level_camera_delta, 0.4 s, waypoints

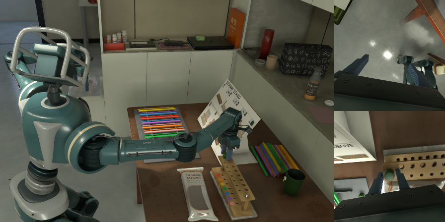R 306 885 1095, 1 100 1, 33 1 -94, 35. L -438 794 1546, 0 100 0, 67 0 -74, 110. Base. Camera 1766, 2 52 85, 100 -4 0

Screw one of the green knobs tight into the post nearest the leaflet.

R500500500500505500484 L500500500 B500500500
